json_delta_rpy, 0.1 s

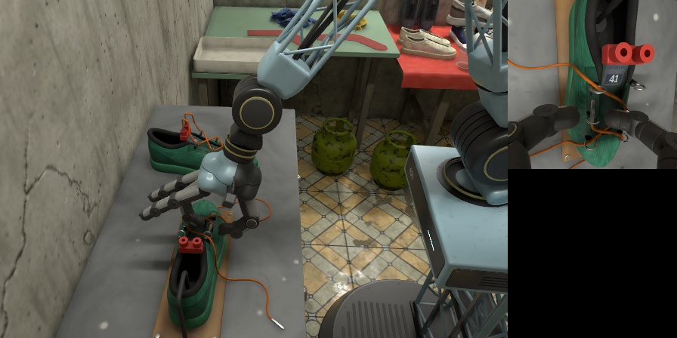R 615 181 87, 30 20 -93, 95 -1 31, 28, tips 0 -27 158, 30 125 157, 0 24 160, -30 125 157. Camera 481 700 701, 7 -75 -65, -99 -10 1

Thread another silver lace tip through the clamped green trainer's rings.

{"arm": {"position": {"x": 0.2, "y": 1.6, "z": 0.1}, "rotation": {"roll": -0.8, "pitch": -0.6, "yaw": 0.1}}}
